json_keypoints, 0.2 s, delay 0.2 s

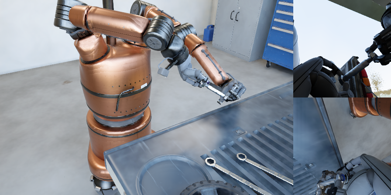R 661 -47 981, 77 48 -42, -61 37 -70, 5, tips 15 26 90, 15 50 92, 6 37 53, -9 35 47. L 718 -25 954, 31 -95 -10, -52 -8 -85, 7, tips 15 -25 90, 15 -52 91, 5 -38 52, -8 -36 47. Camera 1070 -562 1326, -69 50 -52, 59 81 -1
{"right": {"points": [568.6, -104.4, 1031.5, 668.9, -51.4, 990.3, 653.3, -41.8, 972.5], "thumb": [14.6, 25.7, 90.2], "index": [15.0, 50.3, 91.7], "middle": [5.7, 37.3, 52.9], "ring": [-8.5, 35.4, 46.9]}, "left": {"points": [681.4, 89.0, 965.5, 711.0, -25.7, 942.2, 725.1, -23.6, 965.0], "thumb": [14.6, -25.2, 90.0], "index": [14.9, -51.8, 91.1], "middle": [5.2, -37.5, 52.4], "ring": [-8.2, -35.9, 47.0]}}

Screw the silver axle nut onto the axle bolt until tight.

{"right": {"points": [567.9, -103.6, 1031.0, 667.3, -50.0, 988.7, 653.2, -41.5, 972.7], "thumb": [14.6, 26.2, 89.7], "index": [15.0, 49.8, 91.3], "middle": [5.7, 36.9, 53.2], "ring": [-8.5, 35.5, 46.9]}, "left": {"points": [681.5, 89.2, 965.6, 712.9, -25.3, 945.3, 723.4, -23.7, 962.3], "thumb": [16.0, -34.0, 86.4], "index": [15.8, -44.6, 87.7], "middle": [5.2, -37.5, 52.3], "ring": [-8.2, -35.9, 46.9]}}
